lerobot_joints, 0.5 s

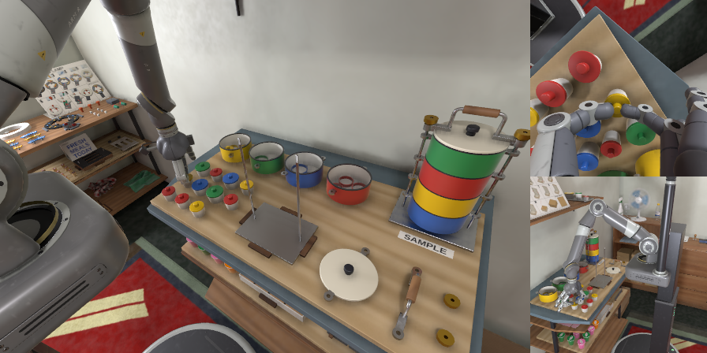R joints -14 51 24 110 -52 32 9, 470 281 59, 0 0 -100, 62 79 0, 9, tips 0 -20 157, 30 112 166, 0 13 159, -30 112 166. Torso joints 865. Base. Camera 115 -411 582, 58 52 -62, 60 -79 -11
{"j1.pos": -13.8, "j2.pos": 51.5, "j3.pos": 24.4, "j4.pos": 110.2, "j5.pos": -51.6, "j6.pos": 32.1, "j7.pos": 9.4, "grip.pos": 6, "thumb_x.pos": 0.0, "thumb_y.pos": -19.5, "thumb_z.pos": 157.0, "index_x.pos": 30.3, "index_y.pos": 112.4, "index_z.pos": 166.4, "middle_x.pos": 0.0, "middle_y.pos": 12.9, "middle_z.pos": 159.2, "ring_x.pos": -30.3, "ring_y.pos": 112.4, "ring_z.pos": 166.4, "t1.pos": 865.5, "forward.pos": 0.0, "left.pos": 0.0, "turn_left.pos": 0.0}

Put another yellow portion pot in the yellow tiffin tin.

{"j1.pos": -12.1, "j2.pos": 48.0, "j3.pos": 26.6, "j4.pos": 110.2, "j5.pos": -51.9, "j6.pos": 36.0, "j7.pos": 3.0, "grip.pos": 0, "thumb_x.pos": 0.0, "thumb_y.pos": -14.7, "thumb_z.pos": 155.9, "index_x.pos": 30.3, "index_y.pos": 97.4, "index_z.pos": 174.9, "middle_x.pos": 0.0, "middle_y.pos": 4.8, "middle_z.pos": 155.1, "ring_x.pos": -30.3, "ring_y.pos": 97.4, "ring_z.pos": 174.9, "t1.pos": 865.4, "forward.pos": -0.2, "left.pos": 0.0, "turn_left.pos": 0.0}
